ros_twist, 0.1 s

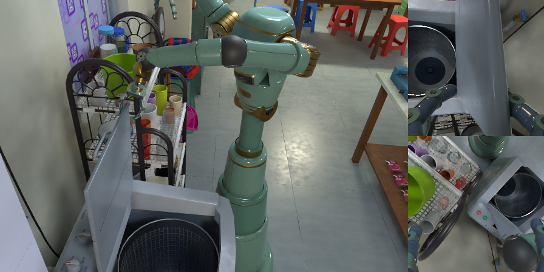R 308 -167 1509, 0 0 -100, 0 100 0, 83, tips 0 -50 96, 0 49 97. L 524 -59 1273, 54 18 -82, 61 -76 24, 31, tips 0 22 96, 0 -20 97. Camera 934 720 1864, -54 -58 -61, -76 65 5

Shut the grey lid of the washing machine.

right_twist: {linear: {x: 0.000, y: 0.000, z: 0.000}, angular: {x: 0.00, y: 0.00, z: 0.00}}
right_gripper: {position: 0.083}
right_thumb: {thumb_x: 0.000, thumb_y: 0.000, thumb_z: 0.000}
right_index: {index_x: 0.000, index_y: 0.000, index_z: 0.000}
left_twist: {linear: {x: -0.123, y: 0.140, z: -0.037}, angular: {x: -0.47, y: 0.04, z: 0.02}}
left_gripper: {position: 0.030}
left_thumb: {thumb_x: 0.000, thumb_y: 0.000, thumb_z: 0.000}
left_index: {index_x: 0.000, index_y: 0.000, index_z: 0.000}
